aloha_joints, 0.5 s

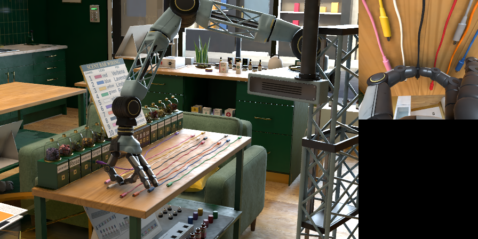R joints -35 72 33 89 -44 28 -110, 413 647 895, -12 17 -98, -95 -29 7, 4, tips 0 -16 157, 30 116 164, 0 12 160, -30 116 164. Torso joints 753. Base. Camera -1014 1937 1569, 65 -73 -22, -74 -67 2
[-0.610, 1.248, 0.568, 1.545, -0.772, 0.484, -1.928, 0.03, 0.000, -0.016, 0.157, 0.030, 0.116, 0.164, 0.000, 0.012, 0.160, -0.030, 0.116, 0.164, 0.753, 0.000, 0.000, 0.000]

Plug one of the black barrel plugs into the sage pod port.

[-0.595, 1.203, 0.591, 1.574, -0.759, 0.508, -1.928, 0.00, 0.000, -0.008, 0.154, 0.030, 0.103, 0.173, 0.000, 0.000, 0.154, -0.030, 0.100, 0.174, 0.753, 0.000, 0.000, 0.000]
